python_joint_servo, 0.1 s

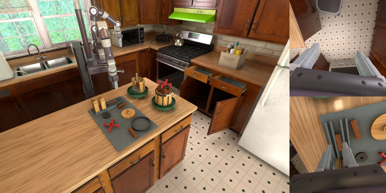R joints 86 11 33 118 4 18 75, 84 -471 1095, 2 0 -100, 26 -97 1, 26. L joints 0 2 -8 134 1 51 -1, 319 186 1272, 0 -1 -100, 1 100 -1, 94. Torso joints 895. Base. Camera -99 -1649 1777, 30 77 -57, 92 -38 -3
right.servo_j([1.501, 0.184, 0.580, 2.058, 0.063, 0.317, 1.317])
right.gripper.move(0.026)
left.servo_j([0.001, 0.038, -0.133, 2.342, 0.010, 0.891, -0.020])
left.gripper.move(0.094)
torso.move(0.895)
base.move(0.000, 0.000, 0.000)

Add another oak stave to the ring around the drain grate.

right.servo_j([1.725, 0.210, 0.577, 2.030, 0.013, 0.325, 1.137])
left.servo_j([0.000, 0.037, -0.133, 2.343, 0.009, 0.890, -0.018])
